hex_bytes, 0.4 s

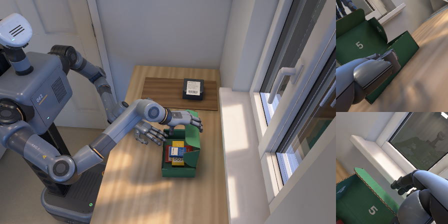R 71 828 659, 22 97 5, 95 -23 22, 96, tips 17 -13 122, 29 106 123, 6 107 125, -18 107 121. L -96 1066 759, 35 91 -22, -77 42 49, 43, tips 62 -90 68, 33 -143 96, 6 -158 95, -22 -149 92. Base. Camera 1896, 0 74 67, 100 0 0

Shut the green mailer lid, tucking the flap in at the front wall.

8048399478097FB7FF003800800800800800800800800800800800800800800800800800800B498157FF809800800800800800800800800800800800800
